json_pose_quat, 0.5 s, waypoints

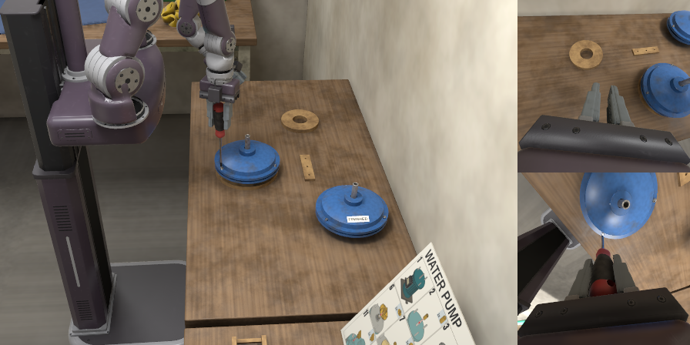R 291 -45 201, -3 -11 -99, 93 -37 2, 33. L 364 248 170, 67 -24 -70, -35 -94 -1, 17. Base. Camera 261 -1403 1080, 8 79 -61, 100 -9 2
{"right": {"position": [0.291, -0.045, 0.201], "rotation": [0.039, 0.826, 0.560, -0.042], "gripper": 0.033}, "left": {"position": [0.364, 0.248, 0.170], "rotation": [0.065, 0.907, -0.163, 0.383], "gripper": 0.017}, "base": [0.000, 0.000, 0.000]}

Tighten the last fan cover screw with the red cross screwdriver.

{"right": {"position": [0.296, -0.042, 0.200], "rotation": [0.046, 0.401, 0.915, -0.029], "gripper": 0.001}, "left": {"position": [0.367, 0.249, 0.169]}}
